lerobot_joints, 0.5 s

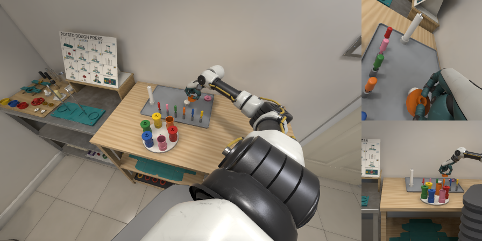R joints 4 64 88 70 -56 -11, 455 -554 97, 0 -1 -100, 99 13 0, 6, tips 18 32 106, 18 62 108, 7 45 63, -10 42 56, -22 42 52. Torso joints 400. Base. Head -44 50. Camera 51 -61 648, 45 -45 -77, -70 -72 0
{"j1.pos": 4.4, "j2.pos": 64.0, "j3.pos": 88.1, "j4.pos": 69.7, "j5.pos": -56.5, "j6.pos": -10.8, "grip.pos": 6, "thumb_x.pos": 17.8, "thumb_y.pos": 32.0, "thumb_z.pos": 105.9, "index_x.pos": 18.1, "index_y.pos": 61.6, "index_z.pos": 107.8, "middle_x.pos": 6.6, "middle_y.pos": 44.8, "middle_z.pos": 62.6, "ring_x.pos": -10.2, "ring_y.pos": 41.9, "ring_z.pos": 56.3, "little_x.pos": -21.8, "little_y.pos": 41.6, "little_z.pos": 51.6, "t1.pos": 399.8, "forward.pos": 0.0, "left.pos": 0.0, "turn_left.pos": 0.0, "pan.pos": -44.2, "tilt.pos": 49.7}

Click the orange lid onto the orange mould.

{"j1.pos": 2.3, "j2.pos": 60.7, "j3.pos": 108.6, "j4.pos": 56.1, "j5.pos": -64.1, "j6.pos": 9.9, "grip.pos": 0, "thumb_x.pos": 17.7, "thumb_y.pos": 36.2, "thumb_z.pos": 103.8, "index_x.pos": 18.9, "index_y.pos": 56.1, "index_z.pos": 105.3, "middle_x.pos": 6.6, "middle_y.pos": 44.8, "middle_z.pos": 62.5, "ring_x.pos": -10.4, "ring_y.pos": 42.1, "ring_z.pos": 56.1, "little_x.pos": -21.1, "little_y.pos": 40.8, "little_z.pos": 52.3, "t1.pos": 399.8, "forward.pos": -0.1, "left.pos": -0.2, "turn_left.pos": 0.0, "pan.pos": -44.1, "tilt.pos": 49.7}
